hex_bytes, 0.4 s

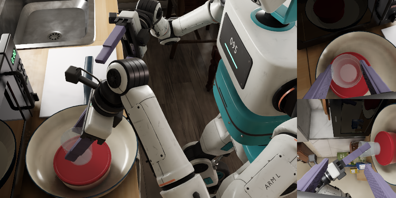R -93 508 541, -38 12 -92, 21 98 4, 90. L -167 600 402, -52 86 2, 4 0 100, 66. Camera 1641, 1 74 67, 100 -1 0

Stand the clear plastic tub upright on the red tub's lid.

7FF8008018008008004CB7E080183280080080087F
